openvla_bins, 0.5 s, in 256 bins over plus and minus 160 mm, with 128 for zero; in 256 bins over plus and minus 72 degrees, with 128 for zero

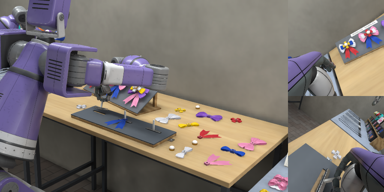R -193 28 1876, 1 94 34, -78 -20 59, 0, tips 19 36 106, 20 53 108, 7 45 62, -10 43 55. L -497 -209 1967, -3 95 32, -62 23 -75, 96, tips 15 12 123, 21 -106 124, 4 -106 125, -13 -107 122. Base. Camera 690, 3 -95 -32

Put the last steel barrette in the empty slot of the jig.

123 137 128 130 130 125 0 128 128 128 128 128 128 128 128 128 128 128 128 128 128 128 128 128 128 255 128 128 128 128 128 128 128 128 128 128 128 128 128 128 128
